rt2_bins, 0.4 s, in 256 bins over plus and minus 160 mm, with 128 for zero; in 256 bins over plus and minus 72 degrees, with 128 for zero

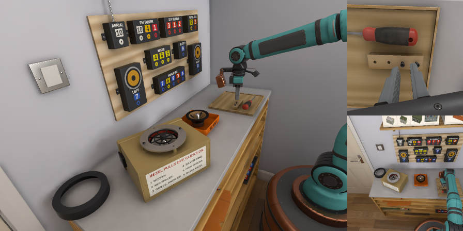R 507 -163 893, 0 1 -100, -10 99 1, 18. Camera 377 824 1301, 43 -78 -46, -90 -43 -10

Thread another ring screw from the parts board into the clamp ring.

0 128 128 128 128 128 128 212
